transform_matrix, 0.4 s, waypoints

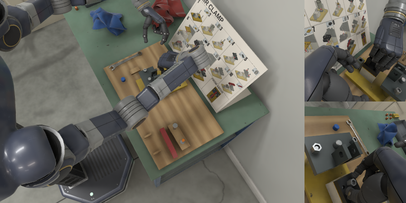R 552 13 105, 6 4 -100, -52 85 0, 9, tips 15 30 124, 15 64 125, 7 44 70, -9 40 62, -22 39 57. L 565 149 159, -46 -62 -64, -80 60 0, 53, tips 15 -13 125, 24 -81 126, 7 -81 126, -10 -40 66, -21 -39 59. Base. Camera 267 -411 1049, 16 33 -93, 88 -48 -2
right matrix: -0.852 -0.521 0.057 0.552 -0.520 0.854 0.036 0.013 -0.067 0.001 -0.998 0.105; gripper: 0.009; thumb: 0.015 0.030 0.124; index: 0.015 0.064 0.125; middle: 0.007 0.044 0.070; ring: -0.009 0.040 0.062; little: -0.022 0.039 0.057
left matrix: -0.380 -0.803 -0.459 0.565 -0.512 0.596 -0.619 0.149 0.770 -0.001 -0.638 0.159; gripper: 0.053; thumb: 0.015 -0.013 0.125; index: 0.024 -0.081 0.126; middle: 0.007 -0.081 0.126; ring: -0.010 -0.040 0.066; little: -0.021 -0.039 0.059
base: 0.000 0.000 0.000

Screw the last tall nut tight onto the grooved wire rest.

right matrix: -0.853 -0.518 0.057 0.553 -0.517 0.855 0.036 0.013 -0.067 0.002 -0.998 0.105; gripper: 0.003; thumb: 0.015 0.034 0.124; index: 0.015 0.061 0.125; middle: 0.006 0.044 0.074; ring: -0.010 0.040 0.065; little: -0.021 0.039 0.059
left matrix: -0.378 -0.805 -0.457 0.565 -0.517 0.593 -0.618 0.148 0.768 0.003 -0.640 0.158; thumb: 0.014 -0.013 0.125; little: -0.021 -0.039 0.058
